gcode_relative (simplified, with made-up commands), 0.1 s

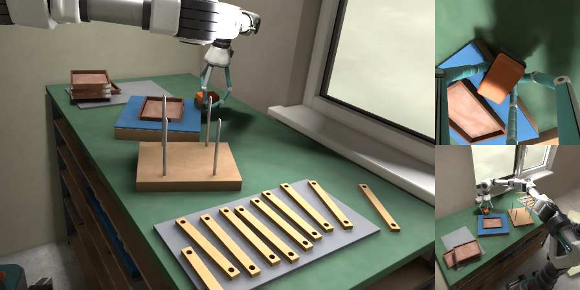R 360 -695 858, 5 12 -99, -93 -35 -9, 37, tips 0 -40 198, 7 17 194, -5 16 194. Base. Camera -809 -496 1290, 88 -18 -44, -16 -98 8

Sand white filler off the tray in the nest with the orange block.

G91 G1 X0.0 Y0.0 Z0.0 A-0.1 B0.2 C-0.2 S22.1
